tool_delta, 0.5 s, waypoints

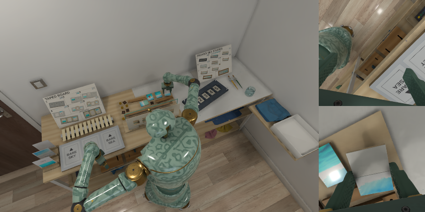R 60 1324 1104, 0 100 1, 99 0 14, 57. L -401 1167 375, -1 100 0, -76 -1 65, 110. Base. Camera 1382, -1 82 58, 100 1 0

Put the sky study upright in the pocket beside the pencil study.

R482499496499499513490 L500501499500500500500 B500500500
